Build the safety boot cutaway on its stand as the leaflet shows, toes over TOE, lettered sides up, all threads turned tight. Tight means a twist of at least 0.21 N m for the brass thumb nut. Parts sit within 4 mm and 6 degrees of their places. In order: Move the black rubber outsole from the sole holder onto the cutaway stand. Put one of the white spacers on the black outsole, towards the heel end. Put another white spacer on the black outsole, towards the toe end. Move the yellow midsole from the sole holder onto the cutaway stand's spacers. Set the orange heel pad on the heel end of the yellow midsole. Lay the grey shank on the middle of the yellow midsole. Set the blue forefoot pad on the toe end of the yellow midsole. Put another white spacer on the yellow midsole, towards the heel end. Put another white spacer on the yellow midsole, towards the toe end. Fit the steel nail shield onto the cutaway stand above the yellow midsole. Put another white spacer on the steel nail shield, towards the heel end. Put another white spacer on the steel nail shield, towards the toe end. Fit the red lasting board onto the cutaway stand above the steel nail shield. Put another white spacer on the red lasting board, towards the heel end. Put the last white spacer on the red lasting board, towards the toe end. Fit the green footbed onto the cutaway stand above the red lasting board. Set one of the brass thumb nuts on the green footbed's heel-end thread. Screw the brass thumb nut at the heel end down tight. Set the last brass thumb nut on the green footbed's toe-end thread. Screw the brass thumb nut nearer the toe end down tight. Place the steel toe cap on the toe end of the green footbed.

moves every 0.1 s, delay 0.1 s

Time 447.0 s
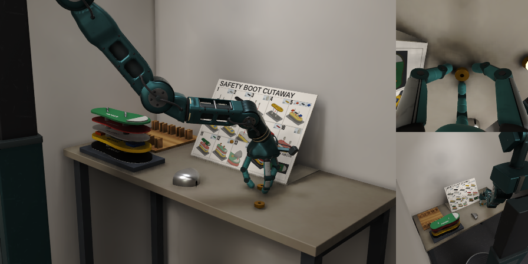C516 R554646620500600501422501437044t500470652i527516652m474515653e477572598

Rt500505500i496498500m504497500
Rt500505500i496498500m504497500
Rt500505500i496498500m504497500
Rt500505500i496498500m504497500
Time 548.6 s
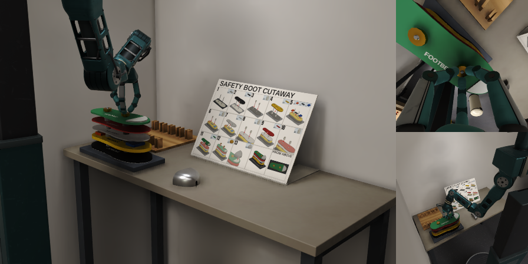C516 R442603689501600500589500455016t500485653i514508654m486508653e437562619

R500509500500489500500
R500509500500521500500
R501509500500546500500i499499499
R500508501500559500500
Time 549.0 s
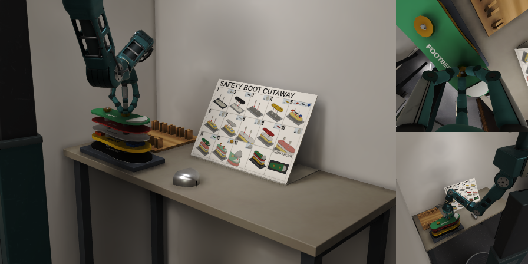C516 R442604689500600500590500457015t500484653i515508653m487507651e438560622

R500508501500562500500
R500508501500563500500m498501502
R500507501501555500500
R500502501501515499500m498501503
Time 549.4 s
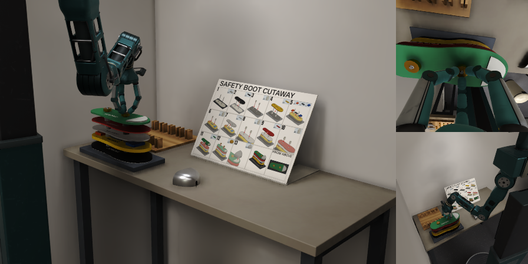C516 R442604689500600499538499407015t500484653i514508653m488507651e433564612

R500498501501471499500t500499500i498499499m497502503
R501497501500446500500
R501498501500440500500
R501499501501439500500i499500500m499500500
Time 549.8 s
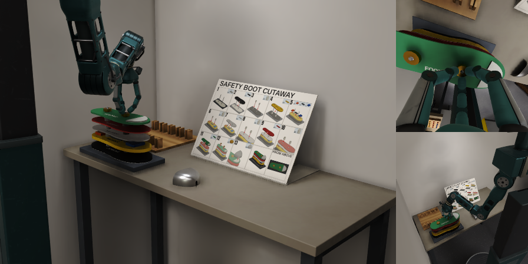C516 R442603689500600499562499422016t500484653i513508652m485508654e434564614

R500500500501443500500t500501500m501499499
R500505500500463501500i501500501
R500509501500489501500
R500509500500521500500
